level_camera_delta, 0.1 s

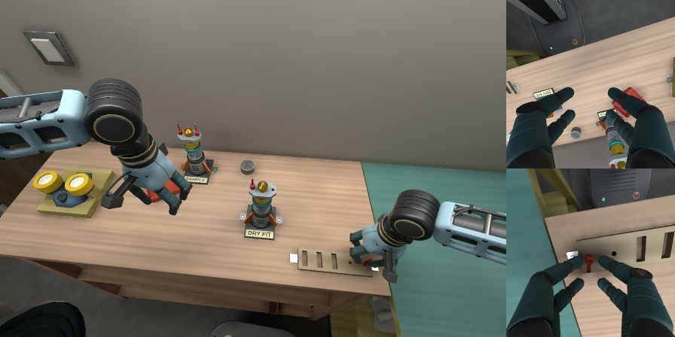R 285 602 191, 0 100 0, -97 0 25, 20, tips 19 -18 131, 19 18 131, -19 18 131, -19 -18 131. L -183 423 250, 0 100 0, -93 0 38, 46, tips 19 31 131, 19 -31 131, -19 -31 131, -19 31 131. Base. Camera 1479, 0 79 61, 100 0 0

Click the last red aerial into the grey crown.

R502499499500500500501t500500501i500500500m500500500r500500501 L500500500500500500499i500500500m500500500r500500500 B500500500
